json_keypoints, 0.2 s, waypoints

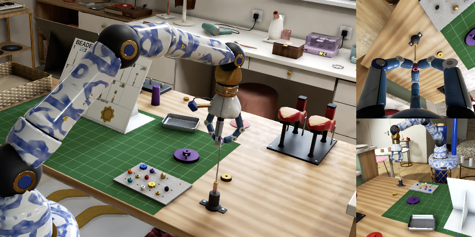R 529 -328 217, 1 0 -100, 100 1 1, 12, tips 0 -14 132, 11 7 132, -12 6 132. Camera -620 -546 815, 87 26 -42, 32 -95 7
{"arm": {"points": [528.5, -327.8, 337.3, 513.5, -328.2, 217.2, 545.0, -328.0, 217.4], "thumb": [0.0, -14.2, 132.0], "index": [11.5, 6.5, 132.4], "middle": [-12.4, 6.4, 132.4]}}

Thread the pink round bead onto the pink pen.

{"arm": {"points": [528.2, -327.9, 328.0, 519.1, -328.4, 207.9, 539.1, -328.2, 208.1], "thumb": [0.0, -9.3, 129.1], "index": [5.7, 3.0, 128.1], "middle": [-6.9, 2.7, 129.0]}}
